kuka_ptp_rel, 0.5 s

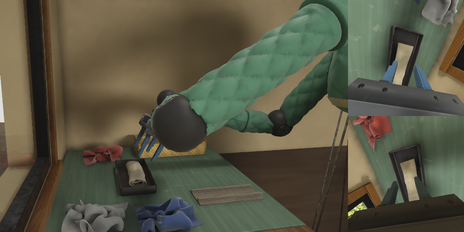R joints 35 2 -47 84 26 -77 -89, 814 202 108, 33 37 -87, -58 -65 -49, 44. L joints 42 47 -66 111 27 -96 14, 718 289 110, 33 37 -87, 59 64 49, 44. Torso joints 825. Base. Camera -20 1178 467, 56 -81 -18, -82 -57 1

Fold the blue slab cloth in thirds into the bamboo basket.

R: PTP_REL {A1 2.45, A2 -0.45, A3 -0.43, A4 0.34, A5 1.55, A6 -8.85, A7 1.42}
L: PTP_REL {A1 0.30, A2 0.48, A3 3.12, A4 1.26, A5 7.89, A6 -0.86, A7 -1.34}
